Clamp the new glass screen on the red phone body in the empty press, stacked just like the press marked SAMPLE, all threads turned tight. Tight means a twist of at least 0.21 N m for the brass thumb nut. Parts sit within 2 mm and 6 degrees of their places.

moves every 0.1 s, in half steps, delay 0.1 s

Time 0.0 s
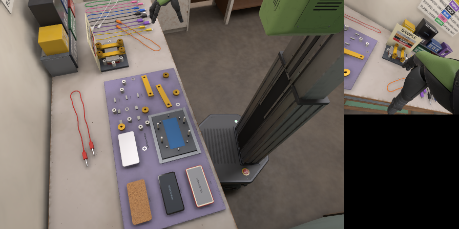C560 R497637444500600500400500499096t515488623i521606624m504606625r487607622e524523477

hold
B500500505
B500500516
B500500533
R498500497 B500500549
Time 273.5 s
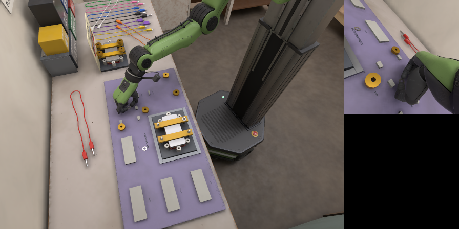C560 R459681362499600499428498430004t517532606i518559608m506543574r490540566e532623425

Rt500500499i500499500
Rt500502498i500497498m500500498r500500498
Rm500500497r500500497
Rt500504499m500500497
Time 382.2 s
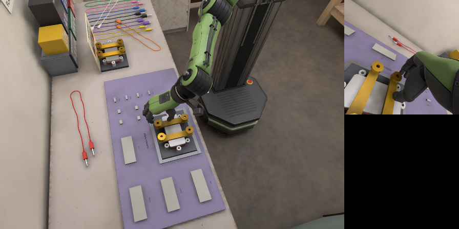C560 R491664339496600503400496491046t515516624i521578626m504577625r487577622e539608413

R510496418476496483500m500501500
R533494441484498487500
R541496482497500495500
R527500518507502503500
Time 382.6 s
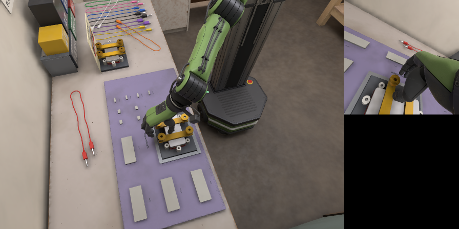C560 R494663327506600493401505490046t515516624i521577626m504577625r487578622e544599401

R506506537510502508500
R497508548514502510500
R499504552512502511500r499493500
R494502552511504512500r500493499
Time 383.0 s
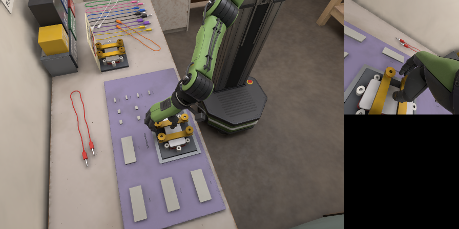C560 R495664333500600499401500490049t515516624i521577626m505583626r487580622e542605407

R487500545508504512500m499493500r500498500
R475500517504502502500m499495500r500501500
R469498480495500493500i499495499m500499500
R483496439485498486500i500499500
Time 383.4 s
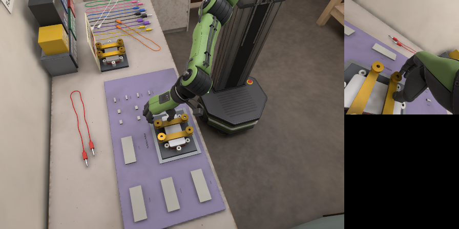C560 R491664339496600503400496491046t515516624i521577626m504576625r487577622e539608412

R508494419476496483500
R533494441484498487500
R542496483498500497500
R527500518508500504500
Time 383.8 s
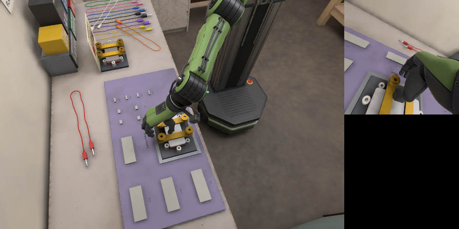C560 R494664326506600492401505490046t515516624i521577626m504577625r487578622e544599401

R506506537512502507500
R496508547513504508500r499495500
R498504550511504512500r499493499
R496502554511502512500r500493499
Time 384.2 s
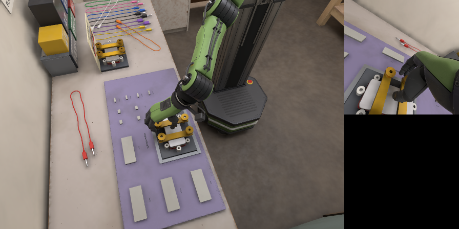C560 R495664333500600499400500490049t515516624i521577626m505582626r488580622e542604406

R488500547508502512500m499493499r500498500
R475500517504502502500r500501500
R467500484498502494500i499495499m500499500
R481500458492500488500t500501500i500499500m500501500r500501500
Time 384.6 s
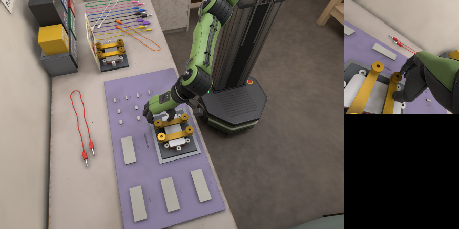C560 R491664339496600503400496491046t515516624i521577626m504577625r488577621e539608412

R506500452489498488500
R530498470i500501500
R538498496
R525500519503500505500
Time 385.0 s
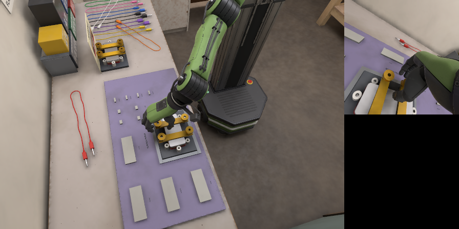C560 R494665332502600498401502490046t515516624i521577625m504578625r488578621e542602404

R506502534508502509500
R494502545510502510500m499493499
R489500544508502512500m499492499
R481498518502502503500i499496500
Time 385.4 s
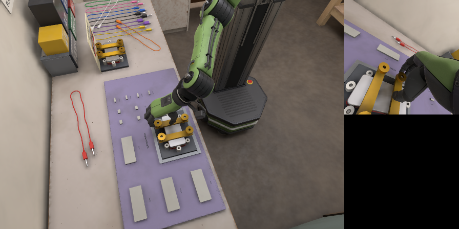C560 R494665338496600502401496491048t516516624i522581626m504578625r488578621e540607411

R474500491499502496500t499500500i499495500m501500500
R479502483498500494500i500498500m500501500
R492502491i501500500
Ri500501500m500501500
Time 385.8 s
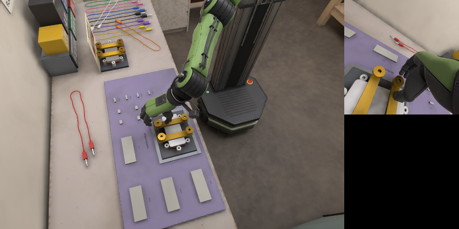C560 R490665337498600502400498491046t514516624i521576625m504577625r488578621e540605409

Ri500501500
hold
hold
hold
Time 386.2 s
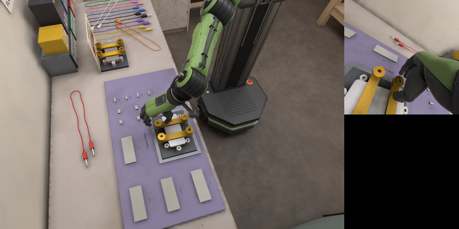C560 R490665338498600502400498491046t515516624i521577625m504577625r488578621e540605409

hold
R502498474493498493500
R509496453488498489500
R525496461
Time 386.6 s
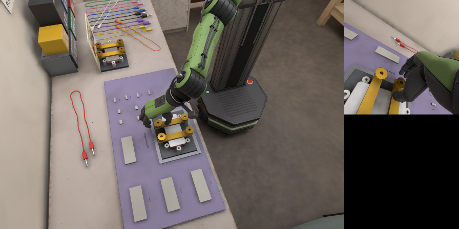C560 R490664334501600499400501491046t515516624i521577625m504577625r488578621e541604407

R536500490499500498500
R525502522506502505500
R505502543510502510500
R496502554511502512500r500495500
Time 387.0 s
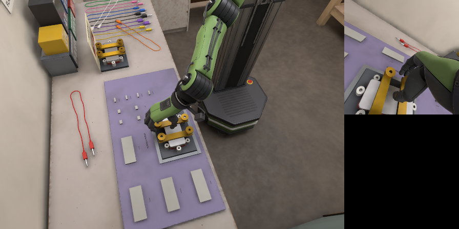C560 R495664333500600499400500490049t515516624i521577625m505583626r487580622e542604406

R490500546508502512500m499493499
R481500518503502505500
R473500489499500496500i499495499m500499500r500501500
R478500481498500494500i500499500m500501500r500501500
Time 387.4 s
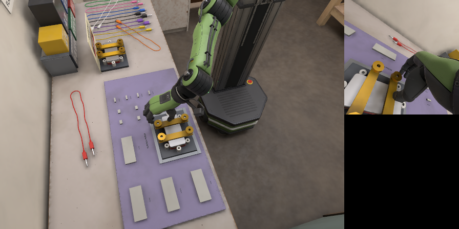C560 R492664339495600503401495491046t515516624i521578625m504576625r487577622e539608413

hold
hold
hold
hold
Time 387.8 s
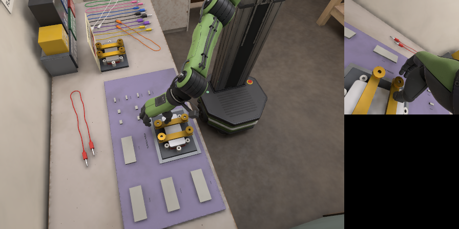C560 R490665338497600502400498491046t514516624i521577625m504577625r487578622e540605409

hold
R502492499500502500500
R500480500500504500500
R500464500501506502500
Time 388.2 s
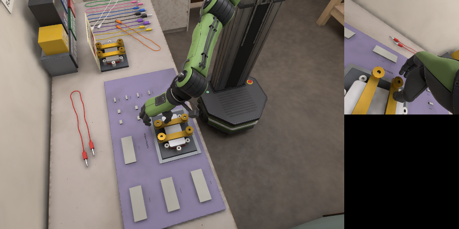C560 R490664338497600503400498492046t515516624i521577625m504577625r487578622e540605409

R501458502501506502500
R503470501
hold
R500498500
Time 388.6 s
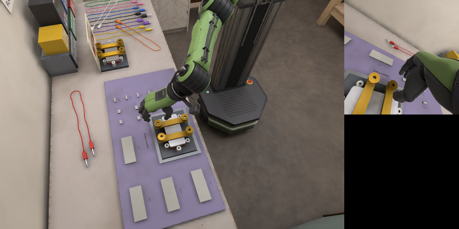C560 R490657338496600503400496495046t515516624i521577625m504577625r487578622e538603409

hold
B501500500
B508500495
B518500488
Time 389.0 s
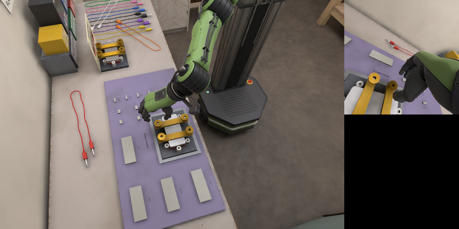C560 R490657337496600503400497495046t515516624i521577625m504577625r487578622e538603409

B523500484
B517500489
hold
hold
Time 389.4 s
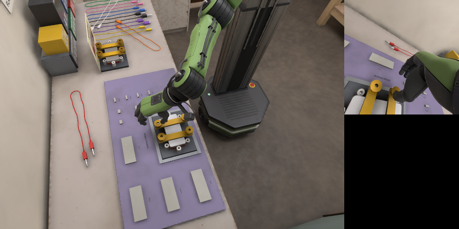C560 R487658334496600504400497499046t515516624i521577625m504577625r487578622e537603405

hold
hold
hold
hold
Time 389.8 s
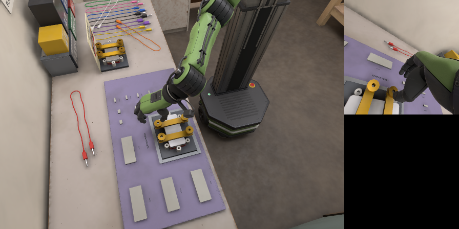C560 R487657335496600503400497499046t515516624i521577625m504577625r487578622e537603405

hold
hold
R503498498500496500500
R507500488500492500500
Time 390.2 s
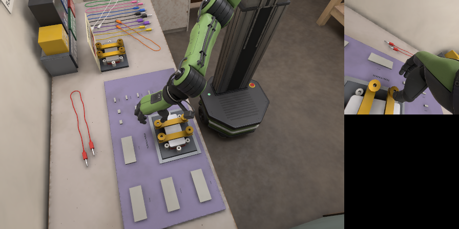C560 R487657335497600503400497498046t515516624i521577625m504577625r487578622e538603405

R513502479500486500500
R518504473500480500500
R524508464499472498500
R525514459499468498500
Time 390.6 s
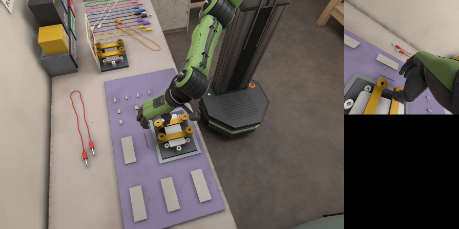C560 R490658330496600503401497486046t515516624i521577625m504577625r487578622e539604404

R521526464499472498500
R515534475499480498500
R507524488499490498500
hold
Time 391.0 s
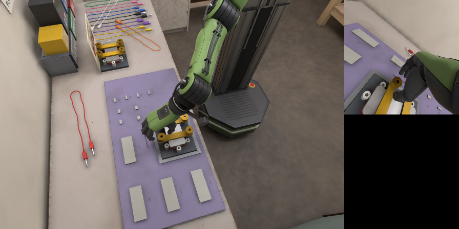C560 R493663324497600502405498469046t515516624i521577625m504577625r487578622e542604401

hold
hold
R515498461489498491500
R532496430482496484500
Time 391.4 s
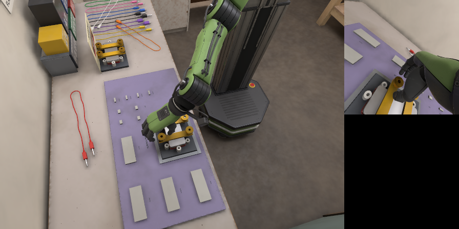C560 R493663323498600501405498469046t515516624i521577625m504577625r487578622e542604401

R545494445
R542498491501500497500
R521502524508502504500
R495502539510502508500
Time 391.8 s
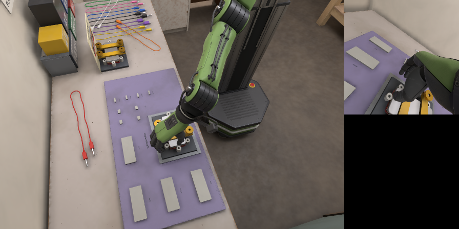C560 R502663315505600495406503467046t515516624i521577625m504577625r488581622e547601395

R484506547510502510500r499495499
R483504550508504512500
R482502551508504512500m499497500r499493499
R476498543507504510500m499493500r500498500
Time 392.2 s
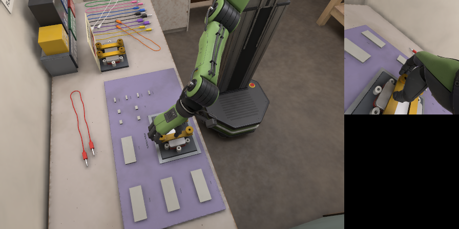C560 R499663323497600500405498468050t515516624i522579626m505583626r487578621e543607402

R470498513504502502500m499495500
R473498475497500492500i499495500m500499500r500501500
R500496437487498485500i500499500r500501500
R529496422480496482500
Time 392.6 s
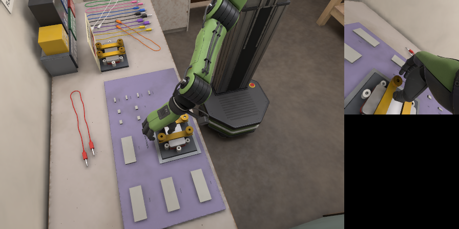C560 R493663323498600501405499469045t515516624i521577626m504577625r487577621e542605402

R545496450489498488500m500501500
R543496492501500497500
R521502524508502504500
R497504538508502509500
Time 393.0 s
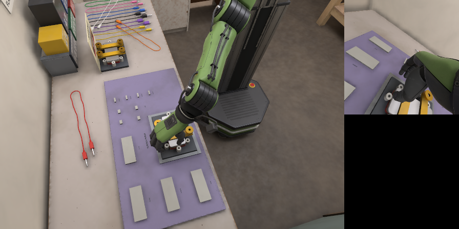C560 R502663315505600495406503467046t515516624i521577626m504577625r488580622e547601395

R484506547510504510500
R485504552508504512500
R482502551508504512500r499493500
R478500542507502510500m499492499r500498500
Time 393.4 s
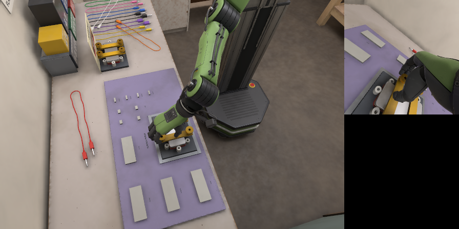C560 R499663323497600500405497468050t515516624i522580626m504583626r487579621e543607402

R471500510504502502500
R473500475497500492500i498495499m500499500r501501500
R499496438487498485500i499499500r500501500
R530494424480496482500
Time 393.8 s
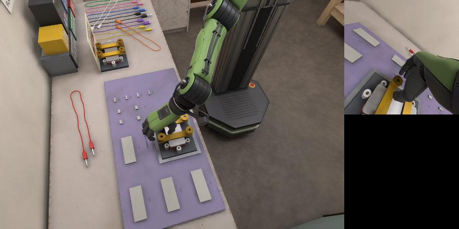C560 R493664323498600501405499469045t515516624i521577625m504576625r488577621e542605402

R545494450489498488500m500501500
R543496492501500497500
R520502525508502504500
R497504538508502509500
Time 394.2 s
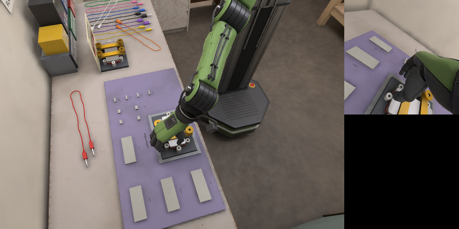C560 R502663315505600495406503467046t515516624i520577626m504577625r488580622e547601395

R484506547510504510500r499495500
R485504549508504512500
R482502551508504512500r500492499
R476500543507502510500m499493499r500498500
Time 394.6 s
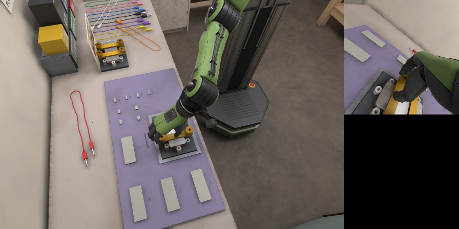C560 R499664323497600500405498468050t515516624i521580626m504583626r487578622e544607402

R470500513504502502500m500494499r500501500
R473500475497500492500i500495499m500499500
R499496438487498485500i500499500
R529494422480496482500
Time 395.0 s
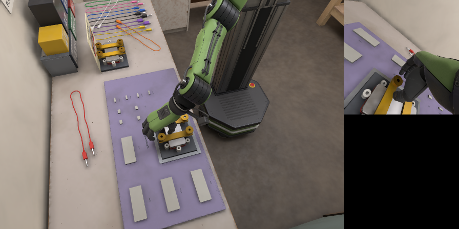C560 R493664323498600501405499468045t515516624i521577625m504576625r487578622e542605402

R545494450488498489500i500501500
R543496492501500497500
R522504526508502504500
R497504538508502509500
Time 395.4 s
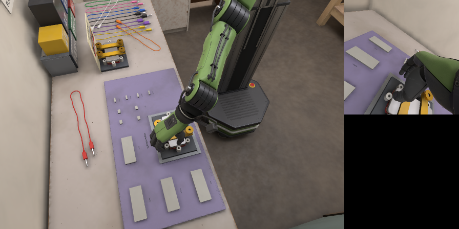C560 R502663315505600495406503467046t515516624i521577625m504577625r488580622e547601395

R484506547510502510500r499495499
R483504550510504510500
R482502551510504510500r499492499
R478500542507504510500m499493499r500498500
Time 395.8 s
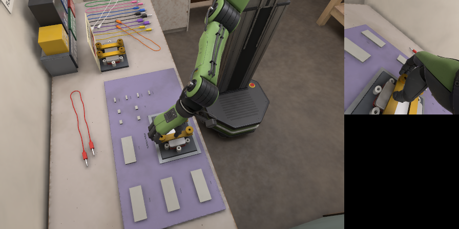C560 R499664323497600501405498468050t515516624i522580625m504583626r487578621e544607402

R472500512501502502500i499495500m500495499r500500501
R473500475497500492500i499495500m500499500
R498496436487498485500r500501500
R529494422480496482500i500501500m500501500
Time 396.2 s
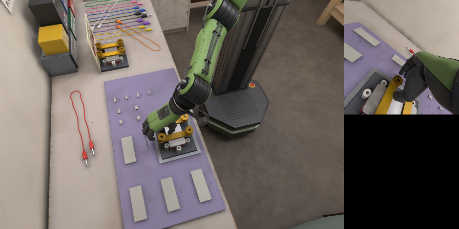C560 R493664323499600501405499469045t515516624i521577625m504576625r487577622e542605402

R547494451488498489500i500501500
R543496492501500497500
R521502524508502504500
R496504537510502508500
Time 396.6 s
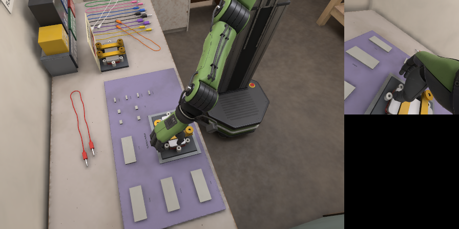C560 R502663315505600495406503467046t515516624i521578625m504577625r488580622e547601395

R484506547510502510500
R485504552508504512500
R483502553508504512500r500493500
R478500542507504510500m499493499r500498500
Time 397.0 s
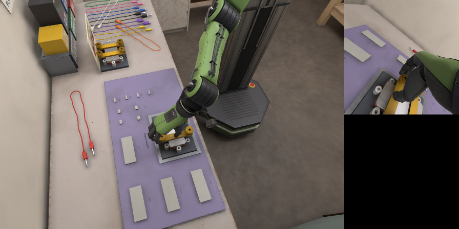C560 R499664323497600500405498468050t515516624i521580626m504583626r487578621e544607402

R471500510504502502500i499495500m500495499
R472498473497500492500i499494500m500499500r500501500
R499496438487498485500i500499500r500501500
R530496424480496482500m500501500
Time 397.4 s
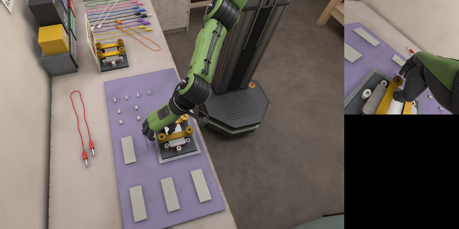C560 R493664323499600501405499469045t515516624i521576626m504576625r487577622e542605402

R547496451488498489500m500501500
R543496492501500497500
R521502524508502504500
R496504537508502509500
